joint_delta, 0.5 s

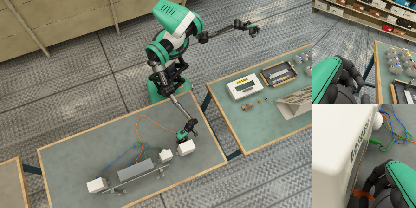R joints 46 15 -1 51 -31 -86 115, 600 -491 31, 37 -19 -91, -45 -89 1, 0, tips 17 36 105, 19 57 107, 6 45 64, -11 42 57, -22 41 52. L joints 10 22 42 120 8 -76 73, 441 591 255, 82 1 -57, 0 -100 -2, 6, tips 18 -32 106, 18 -62 108, 6 -43 74, -10 -40 66, -22 -39 60. Torso joints 323. Base. Camera 755 -925 1948, -27 25 -93, 71 71 -1

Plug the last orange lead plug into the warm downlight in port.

R544499494430495527511499t503519488i504481487m500500499r500500500l500500500 L502500497498497500501501t500500500i500500500m500500499r500500500l501500500 B500500500
